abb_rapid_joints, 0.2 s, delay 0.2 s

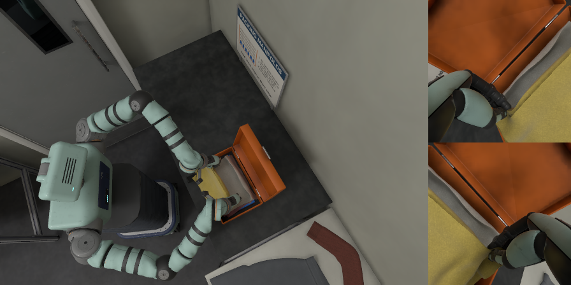R joints 79 39 -44 78 89 -97 55, 634 -114 153, -9 -4 -100, 93 36 -10, 0, tips 12 37 104, 19 46 106, 3 45 106. L joints 127 36 -116 90 -109 73 -100, 570 54 152, -9 -4 -100, -93 -36 9, 0, tips 8 -40 101, 18 -43 104, 3 -53 105. Torso joints 225. Base. Camera 627 -246 1319, -3 33 -94, 99 -10 -7
T_ROB_R: MoveAbsJ [79.1,39.5,-43.9,77.9,89.3,-97.0,55.0], vmax, fine, tool0;
T_ROB_R: g_MoveTo 0.0;
T_ROB_R: Set_thumb [12.0,37.2,103.8];
T_ROB_R: Set_index [19.0,46.4,106.1];
T_ROB_R: Set_middle [3.3,44.9,105.9];
T_ROB_L: MoveAbsJ [127.4,36.4,-115.7,90.0,-109.5,72.5,-100.4], vmax, fine, tool0;
T_ROB_L: g_MoveTo 0.0;
T_ROB_L: Set_thumb [8.2,-40.3,101.1];
T_ROB_L: Set_index [17.9,-43.0,104.0];
T_ROB_L: Set_middle [3.1,-53.1,104.7];
Set_torso [224.6];
Set_base [0.0,0.0,0.0];

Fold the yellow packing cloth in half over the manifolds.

T_ROB_R: MoveAbsJ [79.9,37.7,-44.2,74.1,88.7,-96.3,53.0], vmax, fine, tool0;
T_ROB_R: Set_thumb [14.4,48.5,99.6];
T_ROB_R: Set_index [17.2,35.5,101.9];
T_ROB_R: Set_middle [3.8,39.8,103.5];
T_ROB_L: MoveAbsJ [126.3,35.9,-115.9,87.8,-108.8,72.2,-102.3], vmax, fine, tool0;
T_ROB_L: Set_thumb [15.9,-60.3,90.1];
T_ROB_L: Set_index [16.1,-28.5,96.4];
T_ROB_L: Set_middle [3.5,-44.3,101.4];
Set_base [0.0,-0.1,0.0];
